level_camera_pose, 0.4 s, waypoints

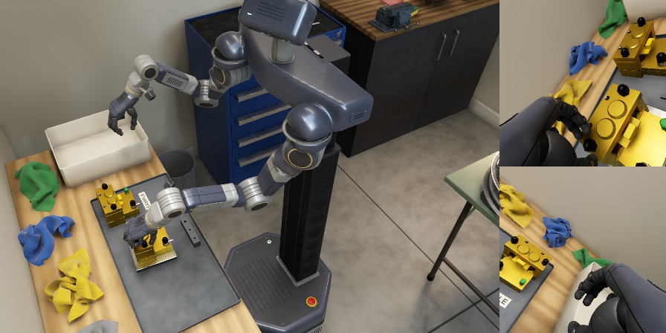R -434 1034 1224, 0 100 0, -88 0 -48, 29, tips 15 25 124, 24 69 125, 6 68 125, -10 40 66, -21 39 59. L -324 1147 824, 0 100 1, 100 0 -6, 28, tips 15 -25 124, 24 -68 125, 6 -68 125, -10 -41 64, -21 -39 59. Base. Camera 1272, 0 71 71, 100 0 0
R391759556500600500412500452029t500500500i500500500m500500500r500500500l500500500 L419787456500600501600500494028t500500500i500500500m500500500r500500500l500500500 B500500500

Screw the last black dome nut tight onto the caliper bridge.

R392759556499600500412499452029t500499500i500501500m500501500 L419787456501600500566499575028t501500500i500501500r500501501l500500501
